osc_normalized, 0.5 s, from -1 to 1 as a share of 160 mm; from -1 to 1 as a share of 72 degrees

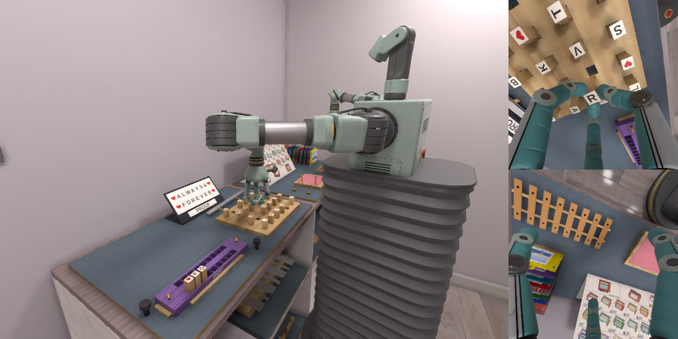R 471 -643 279, 0 0 -100, 0 100 0, 142, tips 0 -82 147, 71 41 147, -71 41 147. L 419 214 111, 0 0 -100, -97 -23 0, 16, tips 0 14 146, 16 -8 146, -14 -7 146. Base. Camera -131 872 492, 62 -73 -28, -77 -64 -2

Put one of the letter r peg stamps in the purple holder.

[-0.002, 0.003, 0.003, 0.000, 0.000, 0.000, -1.00, 0.000, 0.000, 0.000, 0.000, 0.000, 0.000, 0.000, 0.000, 0.000, -0.216, 0.745, 0.082, 0.009, -0.002, 0.425, 0.99, 0.000, 0.000, 0.000, -0.001, -0.007, -0.001, 0.000, 0.000, 0.000, 0.000, 0.000, 0.000]
